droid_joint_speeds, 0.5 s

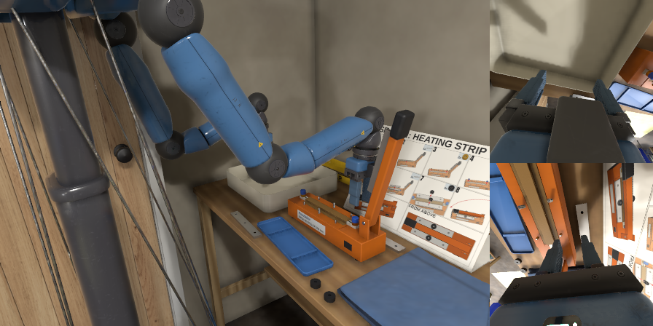R joints 4 22 82 0 -109 90, 549 -252 896, -8 1 -100, 99 -7 -9, 37. L joints -12 10 103 0 -113 12, 478 134 913, 0 0 -100, 0 -100 0, 94. Torso joints 733. Base. Camera -166 -844 1347, 48 81 -34, 84 -53 -8

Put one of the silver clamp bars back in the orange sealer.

[0.11, 0.27, -0.82, -0.03, 0.40, -0.11, 0.60, 0.00, 0.00, 0.00, 0.00, 0.00, 0.00, 0.00, 0.000, 0.000, 0.000, 0.000]
